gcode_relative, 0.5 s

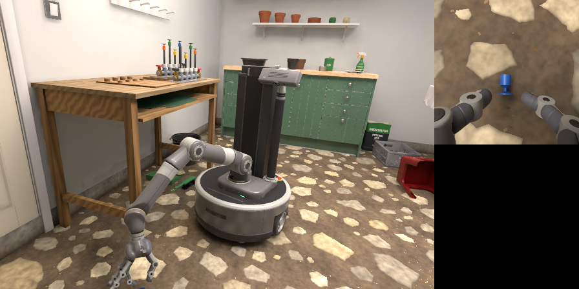R 767 -56 72, 21 32 -92, 89 -45 4, 42, tips 0 -34 176, 30 122 160, 0 31 178, -30 122 159. Base. Camera 1321 680 999, -79 -53 -32, -57 82 5

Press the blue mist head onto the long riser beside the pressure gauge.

G91 G1 X0.1 Y-2.3 Z-36.5 A3.4 B-1.8 C0.0 S41.7
